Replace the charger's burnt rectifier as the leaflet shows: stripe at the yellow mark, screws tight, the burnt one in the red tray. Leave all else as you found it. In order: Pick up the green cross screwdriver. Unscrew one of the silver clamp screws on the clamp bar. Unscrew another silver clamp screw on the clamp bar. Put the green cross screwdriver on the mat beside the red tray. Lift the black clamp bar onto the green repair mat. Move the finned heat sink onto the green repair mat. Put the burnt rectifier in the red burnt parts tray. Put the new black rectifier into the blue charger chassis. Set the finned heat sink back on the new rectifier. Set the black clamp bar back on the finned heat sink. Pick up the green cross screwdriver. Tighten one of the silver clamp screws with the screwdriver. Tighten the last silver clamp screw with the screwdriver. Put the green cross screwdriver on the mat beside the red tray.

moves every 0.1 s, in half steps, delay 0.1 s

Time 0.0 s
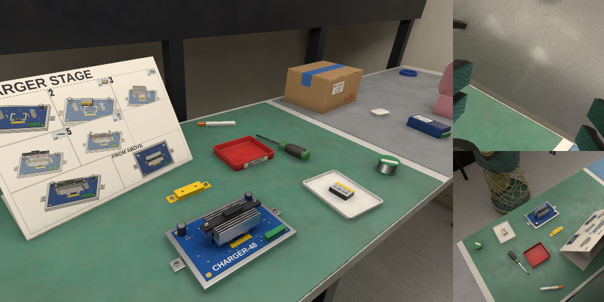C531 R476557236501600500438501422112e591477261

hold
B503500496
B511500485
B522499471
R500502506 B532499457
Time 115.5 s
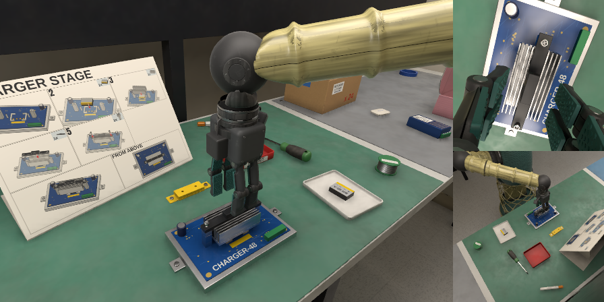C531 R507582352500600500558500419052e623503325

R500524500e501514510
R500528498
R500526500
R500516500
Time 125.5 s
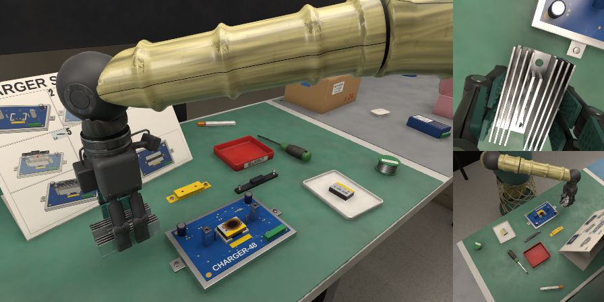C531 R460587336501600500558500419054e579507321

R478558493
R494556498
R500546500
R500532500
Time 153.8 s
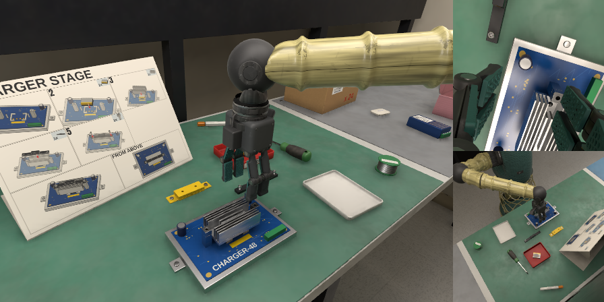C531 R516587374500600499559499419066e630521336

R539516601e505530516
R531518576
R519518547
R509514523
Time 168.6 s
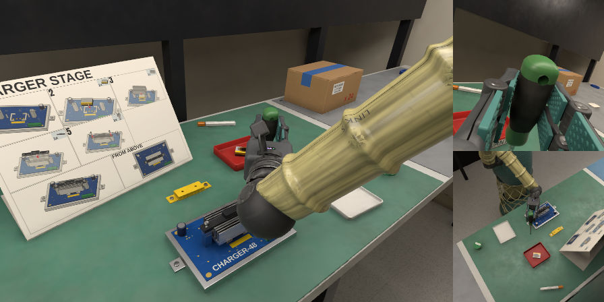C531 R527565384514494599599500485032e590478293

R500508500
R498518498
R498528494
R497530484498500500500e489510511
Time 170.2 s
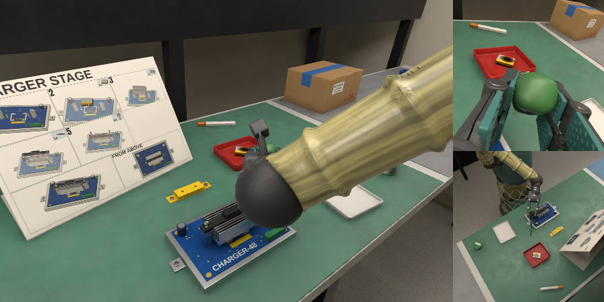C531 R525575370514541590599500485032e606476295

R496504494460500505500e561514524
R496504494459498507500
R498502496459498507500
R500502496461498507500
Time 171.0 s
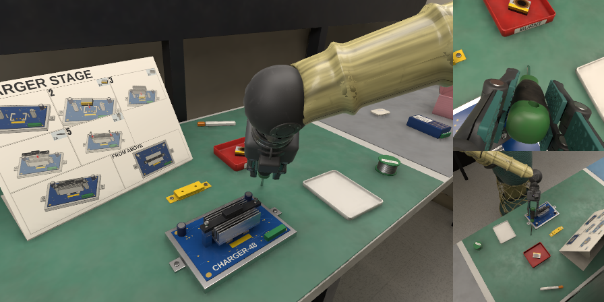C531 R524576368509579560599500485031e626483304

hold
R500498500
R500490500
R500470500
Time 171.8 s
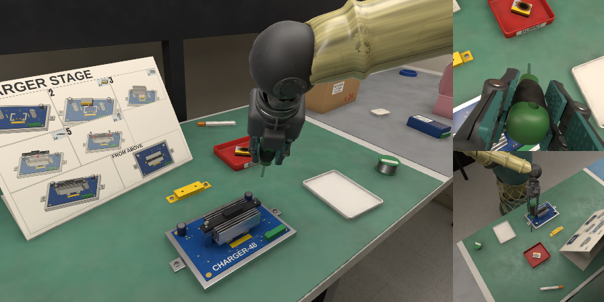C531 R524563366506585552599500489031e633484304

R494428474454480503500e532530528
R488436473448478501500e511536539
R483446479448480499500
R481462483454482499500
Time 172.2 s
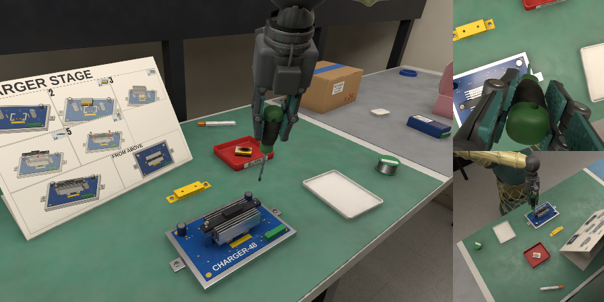C531 R523550361500597523600500502031e637489309

R483478485464486498500
R489494491480492497500
R494502498492498497500
R498502498498500500500
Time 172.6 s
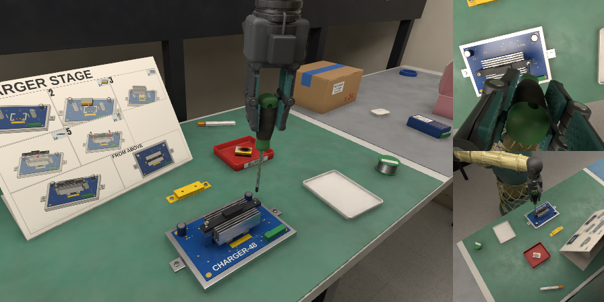C531 R520546359500600500599500510031e632494315

hold
hold
hold
R500510500
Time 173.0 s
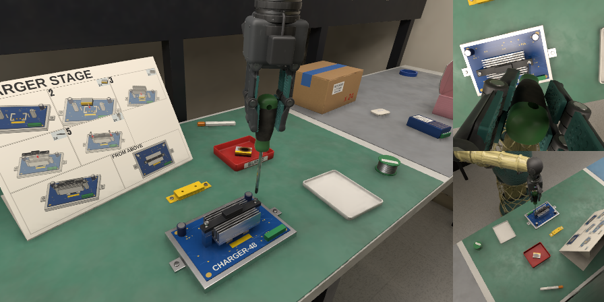C531 R520546359500600500599500510031e632494315

R500516498
R500516500
R498510500500502500500
R498510500500518500500
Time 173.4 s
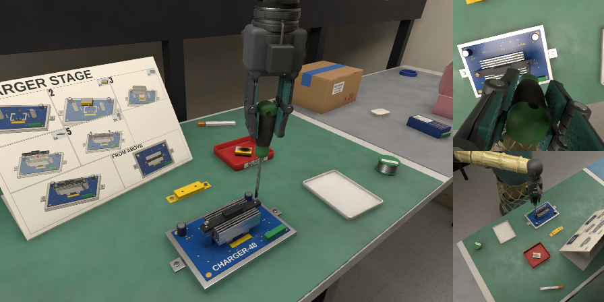C531 R520549359500600500600500510031e632494316

R498512500500540500500
R496512500500572500500e489478479
R494512500500598500500e480468469
R494512502498610500500e473460460
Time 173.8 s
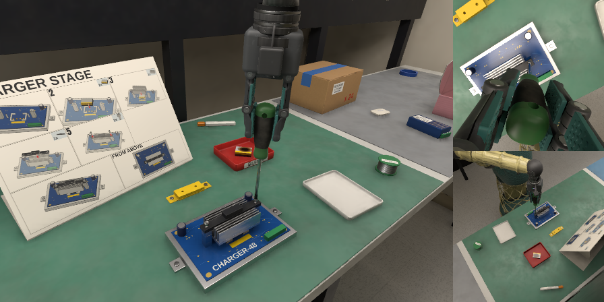C531 R519550358499600500595501470031e631491313

R494510504498612500500e469458454
R496510504498614498500e465456452
R498510506498612498500e461458451
R500510506498612498500e457458447
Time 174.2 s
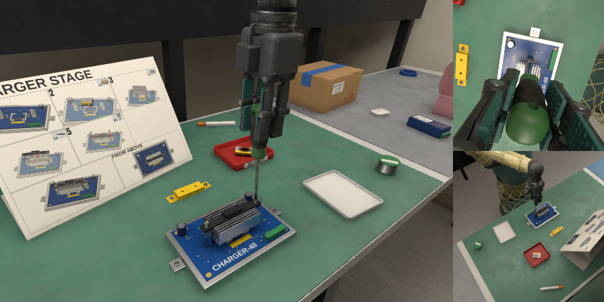C531 R518550359499600500531500405031e623480301

R500510504500614498500e452460445
R500510502500612496500
R502510504498612496500
R502510504498614498500
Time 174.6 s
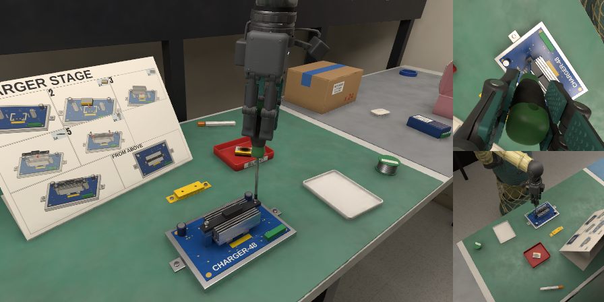C531 R518550360499600501459500409031e616473291

R504512502498614498500
R504510500498612498500e432476439
R504510500498612496500e428482441
R504512500498612496500e422486441
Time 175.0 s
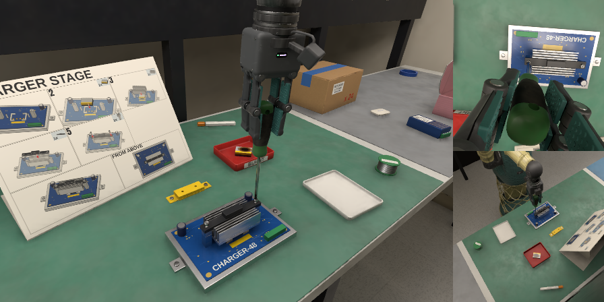C531 R519550361498600500402498481031e600466275

R504512498498614496500
R502512496498614496500
R502512496498612496500
R502512496496612498500
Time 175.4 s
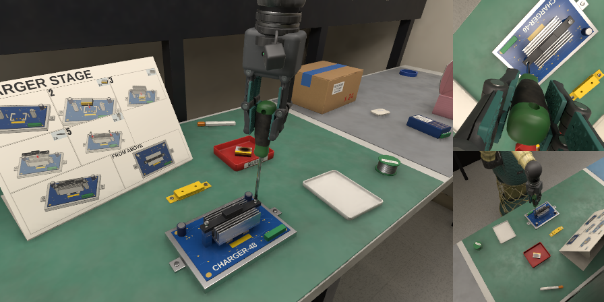C531 R520550361499600501415498553031e587464264

R502512496496612498500
R502512494498602498500e423514459
R500512494498590496500e455510477
R500512494498588498500e477506490
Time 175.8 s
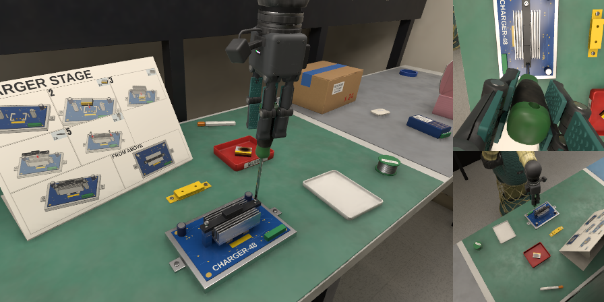C531 R521550360499600501486499599031e569466252

R500512496496590498500e488504499
R498512496496588498500e490504501
R498512496496568498500e494504504
R498512496496542500500e504502506
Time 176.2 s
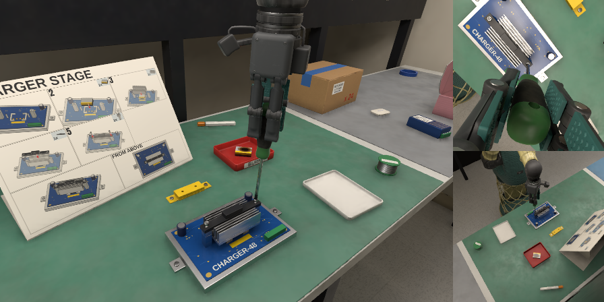C531 R521550359500600501542499591031e568466251

R500512498496522500500e505500508
Re503500508
R498512498
hold
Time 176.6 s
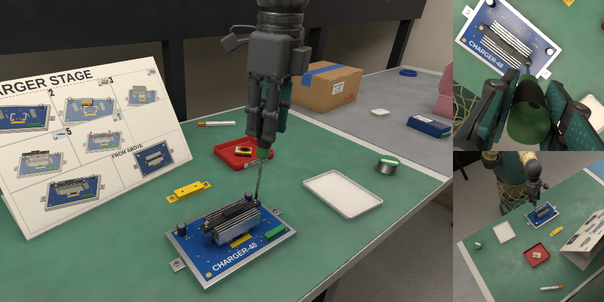C531 R521550359499600501554499584031e569466251

hold
R498508498
R498504498496498500500
R498496498496492500500
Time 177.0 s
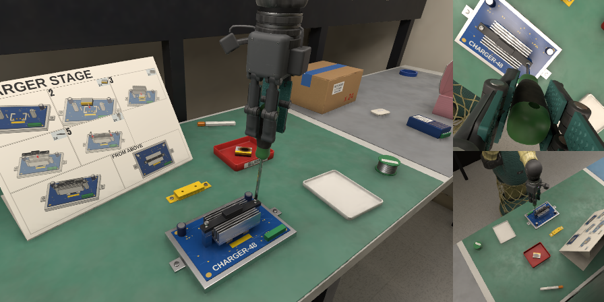C531 R521550359500600501554499584031e568466251

R500490498498478500500
R500488500498446500500
R500492502498414500500e571488545
R498498504500396500500e583490554
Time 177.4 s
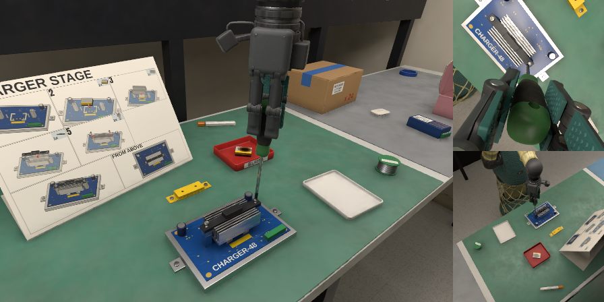C531 R521548359500600500527500596031e573465254

R498498504500390502500
R496498502500388502500
R496500500500388500500e578506563
R496500500500390500500
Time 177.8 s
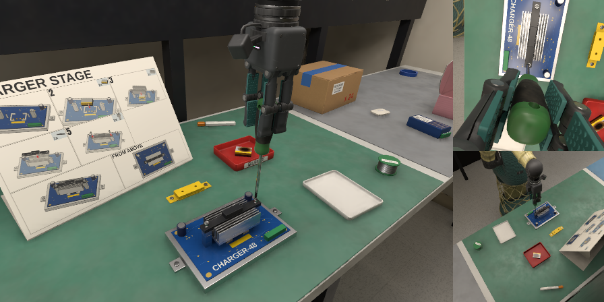C531 R520548360500600500438500578031e594464269

R496498500500388500500
R496500498500388500500e570524567
R496500498500388502500
R498500500500388502500
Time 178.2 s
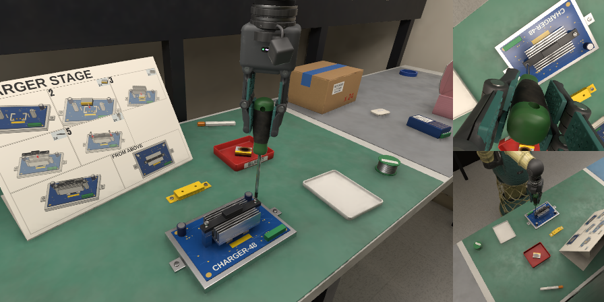C531 R519548360500600500400500505031e609469283

R498498498500388500500e554534562
R496498496500388500500
R498500496500388500500e546540561
R500502496500388500500
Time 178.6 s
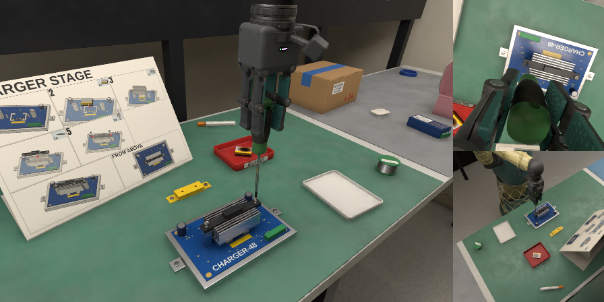C531 R519548359500600500431500428031e620477296

R500500496500388500500
R500500496500388500500e535544552
R502500496500388500500
R504502498500388502500e529548550
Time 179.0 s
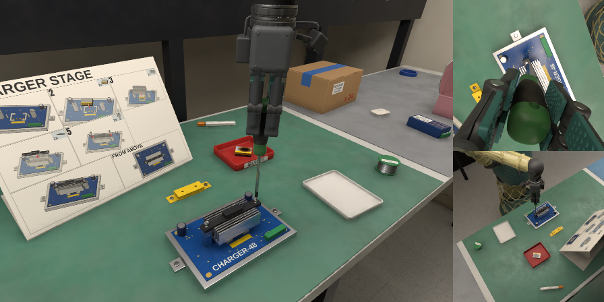C531 R519548359500600500510500400031e628486307

R502500498500390502500
R502500500502388500500e519546545
R502498500502388500500
R502500500500390500500e513546539
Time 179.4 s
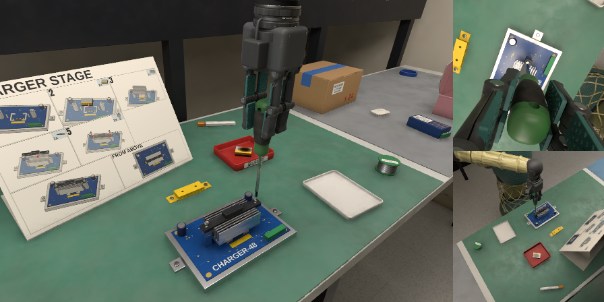C531 R520548359500600500581500441031e633496317

R504500500500392500500
R502500502500394500500e508542535
R502500502500394500500
R500500502500394500500e502540530
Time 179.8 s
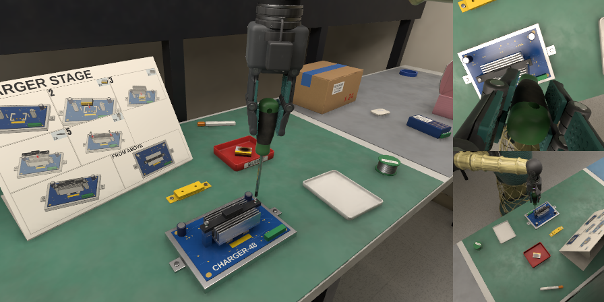C531 R520548359500600500598500519031e635505324

R500500502500394500500
R502500504502394500500e500538528
R500500504502394500500
R498500502500414500500
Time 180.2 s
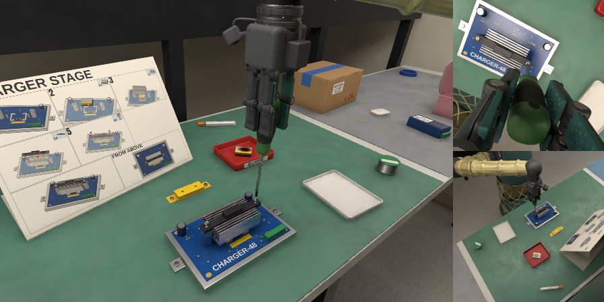C531 R521548360500600500554500584031e635513330

R498500500500444500500e495534522
R498500500500470500500e497536522
hold
R500498500500498500500
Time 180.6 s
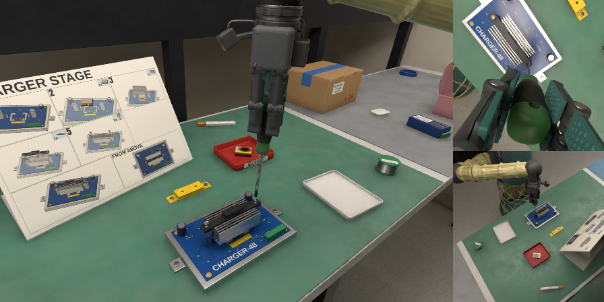C531 R520548360500600500529500596031e634519334

hold
hold
R500502500
R500504498
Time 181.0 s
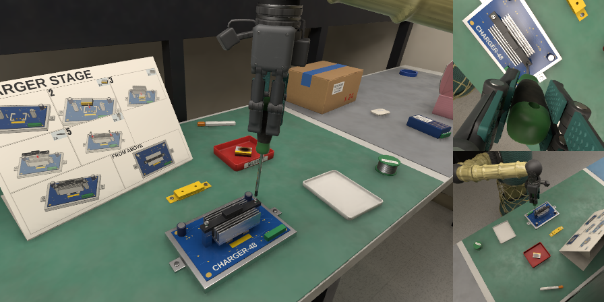C531 R520548360500600500529500596031e634519334

R500504498
R500504500
R500508500500512500500
R498514498500532500500
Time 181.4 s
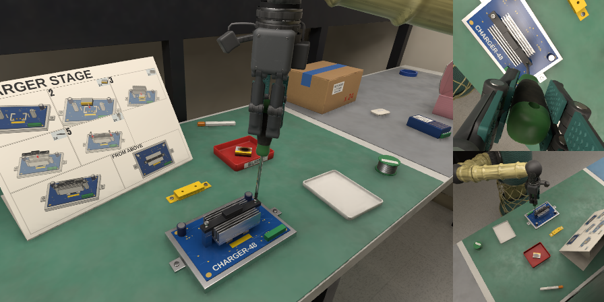C531 R520549360500600500530500595031e635519334

R498512496500558500500e503488492
R498510496500586498500e503480488
R498508498498602500500e501472482
R498508498498608500500e501466478
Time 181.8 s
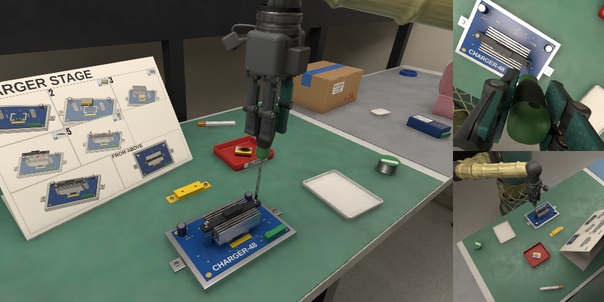C531 R520550359500600500579500561031e635514331

R498508496498608500500e498464476
R496508496498608498500e496462474
R494508498498610498500e492462473
R494508498498608498500e490462471
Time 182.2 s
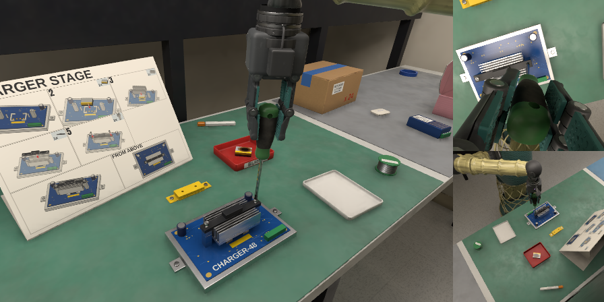C531 R520550359499600500600501493031e635508326

R496508498498608498500e490462469
R496510500500610500500e488460467
R496510500498608498500e484458467
R494508502498610498500e480456465
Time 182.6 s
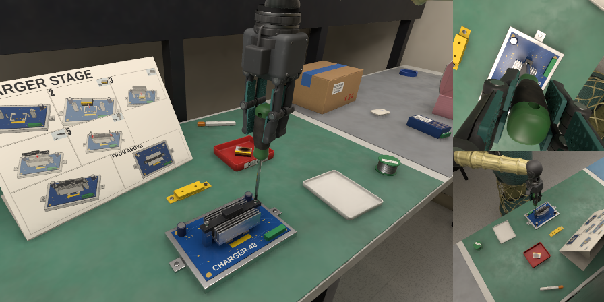C531 R519550359499600500555501417031e633497318

R494510502498614498500e477456460
R496510502498616498500e475456458
R498510502498614498500e473456456
R498510502498614498500e469456454
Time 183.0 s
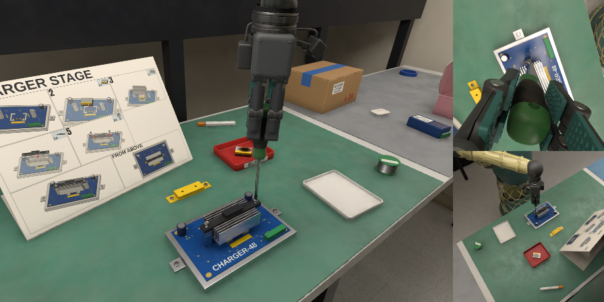C531 R519550359499600500474500404031e628487309

R498510502498616498500e463456451
R500510502498614498500e461456449
R500510502496612498500e455458449
R500510502496614498500e451460447
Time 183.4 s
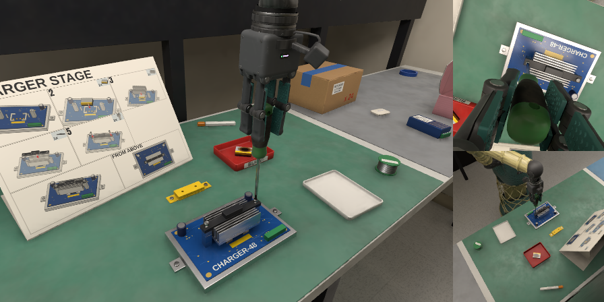C531 R519550360499600501415499448031e623480300

R500510502496614498500e448462442
R500510500498614498500e442464440
R502510500498614498500e438468438
R502510500498614498500e434470438
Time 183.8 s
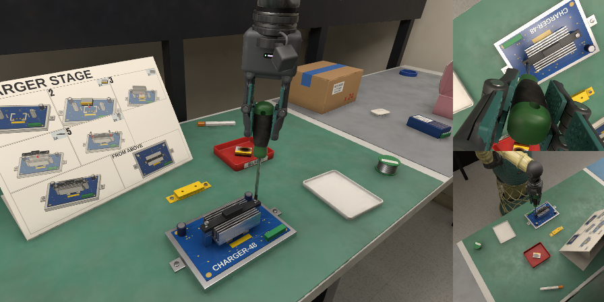C531 R519550360499600501405499531031e613471288

R502510500498614498500e430474437
R502510498498614498500e424478437
R502510498498614498500e418484434
R502510496498614496500e412490436
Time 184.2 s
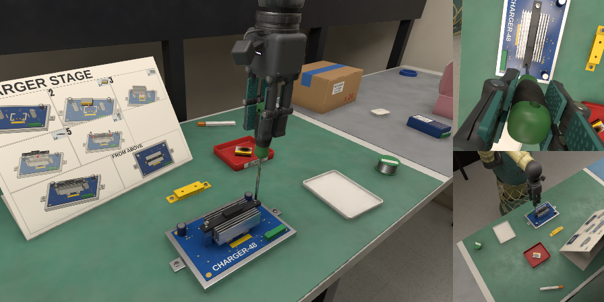C531 R520550360498600500461499592031e600465274

R500510496498614496500e410496438
R500510496498612496500e408502440
R500510496498604496500e411508446
R500510496498576496500
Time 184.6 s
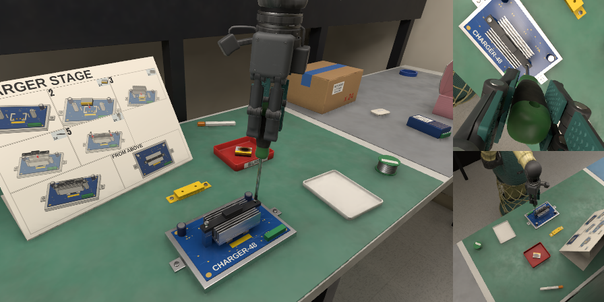C531 R521550360498600500543501590031e583464260

R500510496498546496500
R500510496498522496500
hold
hold
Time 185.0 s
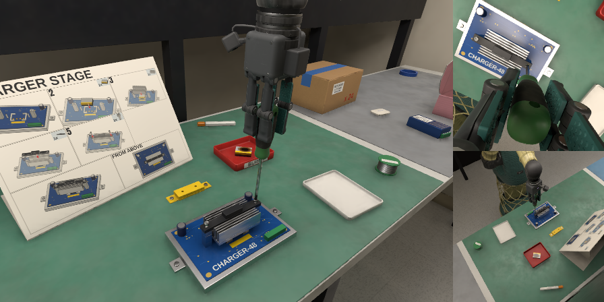C531 R520550360499600501568500573031e573465254

hold
R502508500
R500504500498498498500
R500496498498490498500
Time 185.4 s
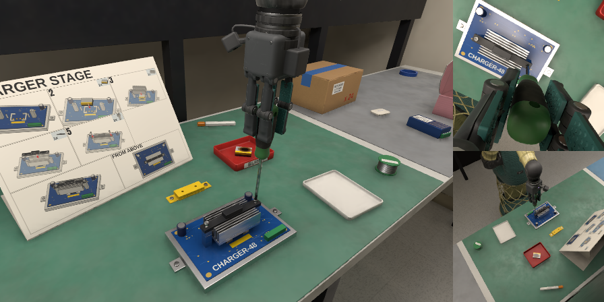C531 R520550360499600501568500573031e573465254

R500488498498478498500
R500486498498446498500
R498492500500414500500e565492542
R498498502500396500500e583494554
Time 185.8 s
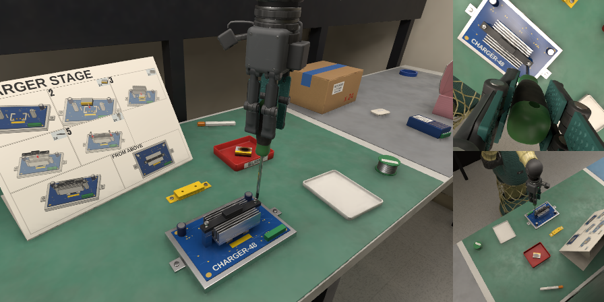C531 R520548359500600500543500590031e577464257

R498500500500390500500
R496500500500388502500e580506561
R496498498500388502500
R498498500500390500500e574516563
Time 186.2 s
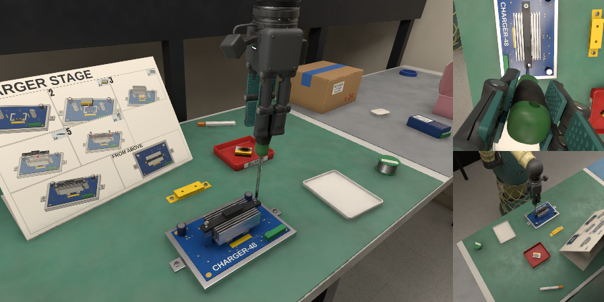C531 R520548360500600500453500588031e598465272

R498500498500388500500
R498500498500388500500e568528567
R500500498500390500500
R500498498500388500500
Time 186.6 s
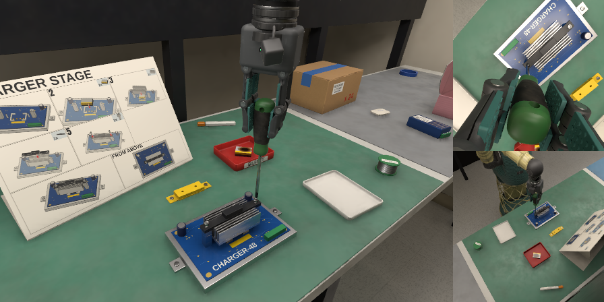C531 R520548359500600500403500523031e613470286

R498500496500388500500e552538564
R500500496500388500500
R502500498500388500500
R500500498500388500500e538546559
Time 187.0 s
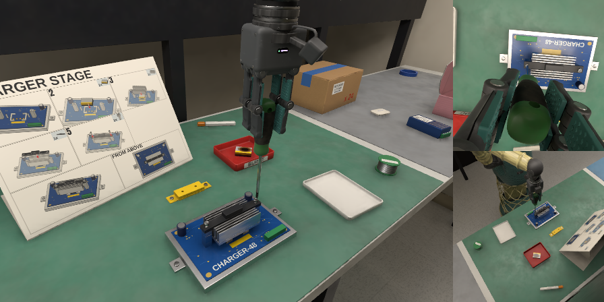C531 R520548359500600500419500442031e623478298

R500500498500388500500
R502500502500388500500
R502500500500388500500e527548550
R500500498500388500500
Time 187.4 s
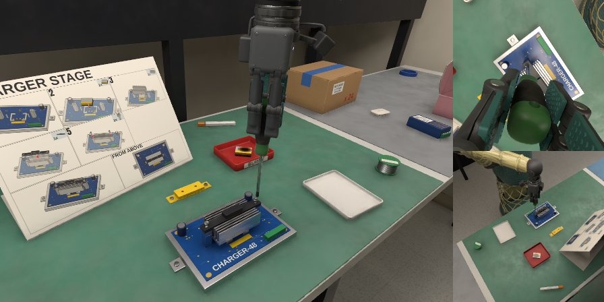C531 R520548359500600500491500400031e630489310

R500500500500388500500e519548545
R500500502500388500500
R502500502500388500500
R500500500500390500500e512544537
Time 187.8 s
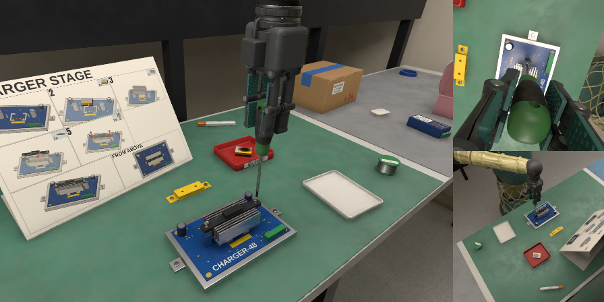C531 R520548359500600500569500428031e633498319

R500500500500392500500
R500502502500392500500e506542532
R498500502500394500500
R498500502500394502500e500540530
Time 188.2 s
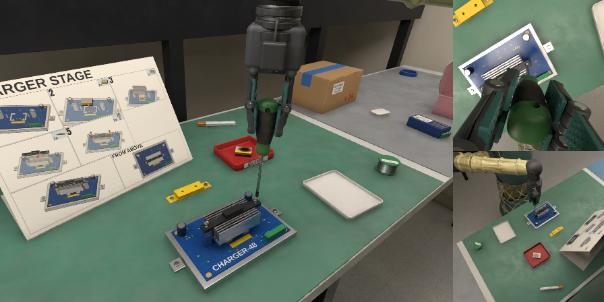C531 R520548360500600500600500501031e634507326

R498500502502392502500
R500500502502392500500e498538526
R498500500500394500500
R496500500500414500500
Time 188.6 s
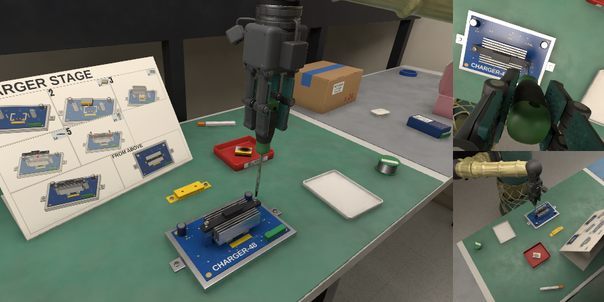C531 R520548360499600500568501573031e634516332

R498500500500444500500e495518512
R500498500502472500500
R498500500500490500500
hold
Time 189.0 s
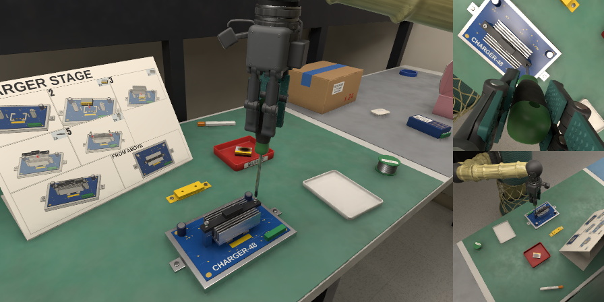C531 R520548361499600500546500589031e634518333

hold
R500500498
R502504498
R500506500
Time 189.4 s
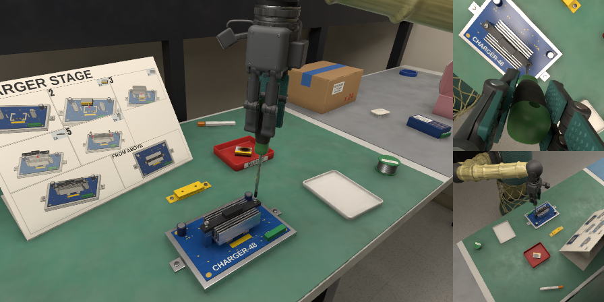C531 R520549360500600499546501589031e634518333

R500508500502504498500
R500510498500522498500
R500512498500544500500e504494496
R500510498500572500500e505486490
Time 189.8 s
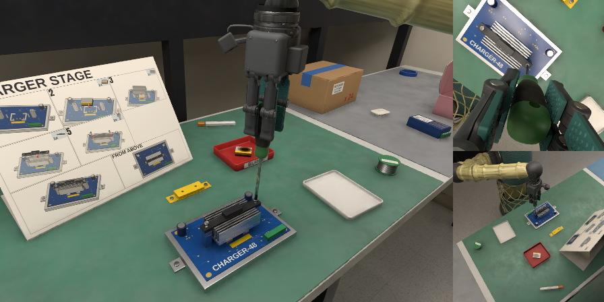C531 R520550360500600500556500583031e634518333

R500510500498594500500e503474484
R500510500498604498500e501468480
R498510498498608498500e500466476
R498510498498608498500e498464474
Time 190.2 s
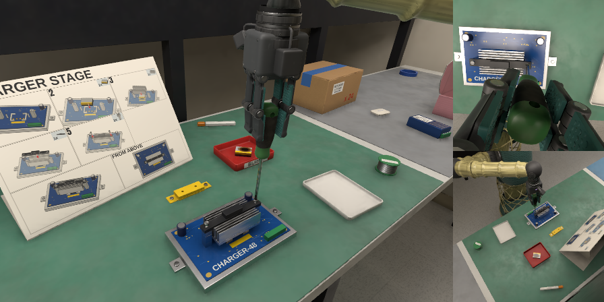C531 R520551360499600500596501527031e635512330

R498510498498608498500e496464474
R498510500498608498500e496464474
R498510500498608498500e492462471
R498510500498608498500e490460467
